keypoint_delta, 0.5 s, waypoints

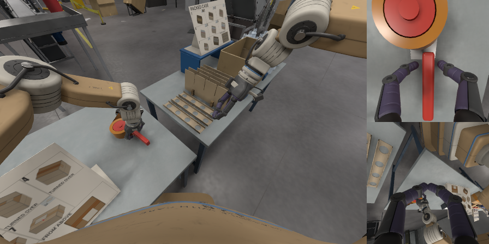R 118 338 294, -45 87 -18, -12 -26 -96, 0, tips 0 -7 145, 0 6 146. L -260 561 358, -27 94 19, 58 0 82, 37, tips 0 27 146, 0 -26 146. Base. Head 0 52. Camera 589, 0 79 61, 100 0 0

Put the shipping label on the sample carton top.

R500516499501500500501500500t500503499i500497499 L509408489515499522487501485t500512500i500488500 E499500
